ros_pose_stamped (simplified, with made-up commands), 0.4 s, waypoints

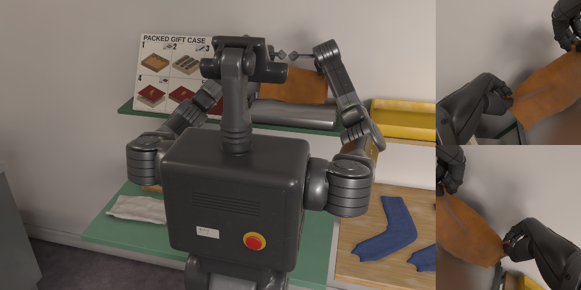R 730 -104 1250, 45 0 -89, 89 10 45, 0, tips 16 43 122, 22 56 125, 4 55 124, -13 52 122, -27 54 109. L 731 86 1251, 44 0 -90, -89 11 -44, 0, tips 16 -46 122, 21 -59 126, 4 -55 124, -12 -53 122, -28 -55 110. Base. Camera -719 -209 1788, 82 29 -50, 30 -95 -5
right_pose: {position: {x: 0.7301, y: -0.1035, z: 1.2497}, orientation: {x: 0.652, y: 0.723, z: 0.154, w: 0.171}}
right_gripper: {position: 0.0000}
right_thumb: {thumb_x: 0.0157, thumb_y: 0.0432, thumb_z: 0.1219}
right_index: {index_x: 0.0218, index_y: 0.0557, index_z: 0.1245}
right_middle: {middle_x: 0.0036, middle_y: 0.0552, middle_z: 0.1238}
right_ring: {ring_x: -0.0128, ring_y: 0.0521, ring_z: 0.1218}
right_little: {little_x: -0.0271, little_y: 0.0541, little_z: 0.1091}
left_pose: {position: {x: 0.7309, y: 0.0860, z: 1.2506}, orientation: {x: -0.649, y: 0.726, z: -0.153, w: 0.170}}
left_gripper: {position: 0.0000}
left_thumb: {thumb_x: 0.0162, thumb_y: -0.0459, thumb_z: 0.1219}
left_index: {index_x: 0.0213, index_y: -0.0585, index_z: 0.1257}
left_middle: {middle_x: 0.0039, middle_y: -0.0552, middle_z: 0.1237}
left_ring: {ring_x: -0.0124, ring_y: -0.0530, ring_z: 0.1217}
left_little: {little_x: -0.0277, little_y: -0.0549, little_z: 0.1096}
base: {forward: 0.0000, left: 0.0000, turn_left: 0.000}

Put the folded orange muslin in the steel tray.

right_pose: {position: {x: 0.7680, y: -0.1044, z: 1.2188}, orientation: {x: 0.639, y: 0.709, z: 0.199, w: 0.224}}
right_thumb: {thumb_x: 0.0169, thumb_y: 0.0526, thumb_z: 0.1181}
right_index: {index_x: 0.0209, index_y: 0.0481, index_z: 0.1216}
right_middle: {middle_x: 0.0037, middle_y: 0.0538, middle_z: 0.1232}
right_ring: {ring_x: -0.0128, ring_y: 0.0520, ring_z: 0.1218}
right_little: {little_x: -0.0275, little_y: 0.0546, little_z: 0.1091}
left_pose: {position: {x: 0.7691, y: 0.0854, z: 1.2196}, orientation: {x: -0.636, y: 0.711, z: -0.201, w: 0.223}}
left_thumb: {thumb_x: 0.0172, thumb_y: -0.0548, thumb_z: 0.1182}
left_index: {index_x: 0.0207, index_y: -0.0494, index_z: 0.1221}
left_middle: {middle_x: 0.0041, middle_y: -0.0542, middle_z: 0.1233}
left_ring: {ring_x: -0.0124, ring_y: -0.0534, ring_z: 0.1217}
base: {forward: 0.0002, left: 0.0000, turn_left: 0.000}
